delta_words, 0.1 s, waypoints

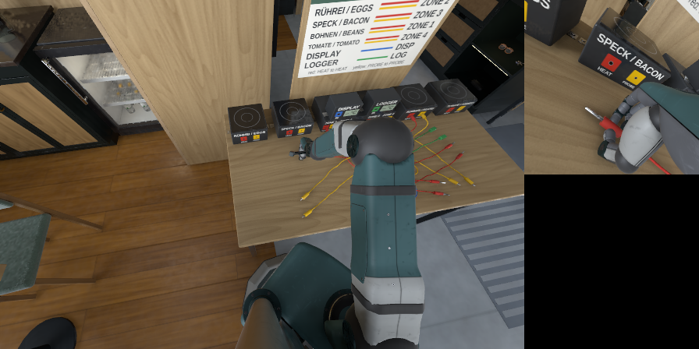R 180 784 524, -11 99 1, 13 0 99, 1, tips 17 34 105, 19 57 107, 6 44 70. Base. Head 42 62. Camera 1579, 0 88 47, 100 0 0

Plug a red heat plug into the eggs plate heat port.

R down 1 cw 1 tipleft 1 close 1t502504498i501495498m500500498 B500500501 E495500
